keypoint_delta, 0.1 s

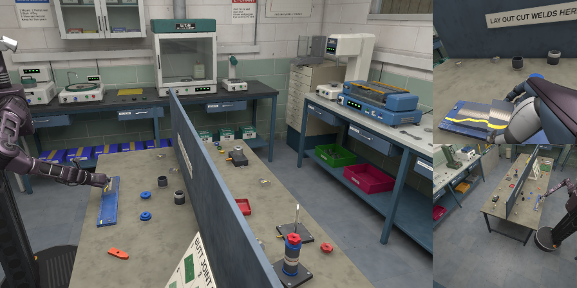R -552 728 1235, -17 70 69, 98 6 17, 32, tips 13 8 105, 13 69 105, 5 38 53, -9 36 47, -18 35 43. Base. Camera 812, 0 40 92, 100 1 0

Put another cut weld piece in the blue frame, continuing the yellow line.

R529495488504501497473500496t501521497i502480497m500500500r500500500l500500500 B500500500
